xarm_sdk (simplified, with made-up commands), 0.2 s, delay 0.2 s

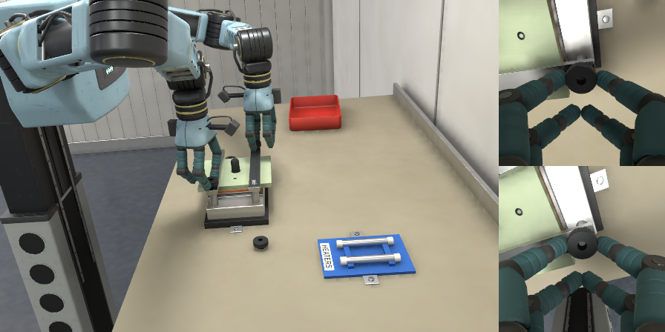R 292 -123 98, 0 0 -100, -29 -96 -1, 22, tips 19 -19 130, 19 20 131, -19 6 126, -19 -6 126. L 411 45 98, 0 -1 -100, 15 99 -1, 24, tips 18 19 132, 19 -21 132, -19 -9 128, -19 7 127. Base. Camera 459 -1001 530, -7 90 -42, 99 4 -9
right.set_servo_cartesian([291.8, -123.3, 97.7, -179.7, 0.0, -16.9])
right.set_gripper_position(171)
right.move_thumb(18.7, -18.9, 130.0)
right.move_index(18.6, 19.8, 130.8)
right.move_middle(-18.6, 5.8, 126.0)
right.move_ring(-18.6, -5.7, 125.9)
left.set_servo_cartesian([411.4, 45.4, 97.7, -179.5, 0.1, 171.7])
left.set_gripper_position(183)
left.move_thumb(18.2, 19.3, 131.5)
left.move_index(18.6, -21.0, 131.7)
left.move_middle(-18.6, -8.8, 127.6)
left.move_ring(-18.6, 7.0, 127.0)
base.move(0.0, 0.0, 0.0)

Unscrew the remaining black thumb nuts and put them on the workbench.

right.set_servo_cartesian([292.0, -124.7, 98.3, -180.1, 0.0, -13.1])
right.set_gripper_position(302)
right.move_thumb(18.7, -28.9, 131.1)
right.move_index(18.6, 29.0, 131.0)
right.move_middle(-18.6, 21.8, 130.1)
right.move_ring(-18.6, -22.4, 130.1)
left.set_servo_cartesian([411.9, 46.1, 97.3, -179.9, -0.1, 175.3])
left.set_gripper_position(319)
left.move_thumb(18.2, 29.2, 131.5)
left.move_index(18.6, -29.6, 131.7)
left.move_middle(-18.6, -23.6, 130.4)
left.move_ring(-18.6, 22.7, 130.2)
base.move(-0.1, -0.2, 0.0)
